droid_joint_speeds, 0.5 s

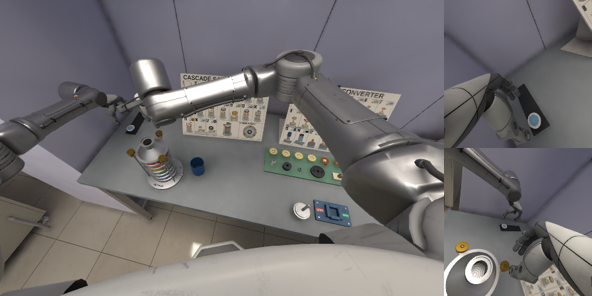R joints 82 22 -78 107 46 -75 76, 585 164 1066, 0 0 -100, 86 51 0, 31, tips 15 27 134, 25 74 135, 7 74 135, -11 43 70. L joints 58 50 -64 63 77 -41 4, 815 378 909, 0 0 -100, -94 34 0, 75, tips 11 -5 134, 26 -97 135, 7 -97 135, -11 -44 71. Torso joints 798. Base. Camera 130 -9 1486, 58 -10 -81, -16 -99 0

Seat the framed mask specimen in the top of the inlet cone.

[0.02, 0.00, 0.01, 0.01, 0.03, -0.01, 0.00, 0.71, 0.001, 0.002, 0.001, 0.000, 0.000, 0.000, 0.000, 0.000, 0.000, 0.000, 0.000, 0.000, -0.04, -0.12, 0.00, -0.20, 0.11, 0.07, -0.24, 0.27, 0.000, 0.000, 0.000, 0.000, 0.000, 0.000, 0.000, 0.000, 0.000, 0.000, 0.000, 0.000, -0.005, 0.000, 0.000, 0.000]
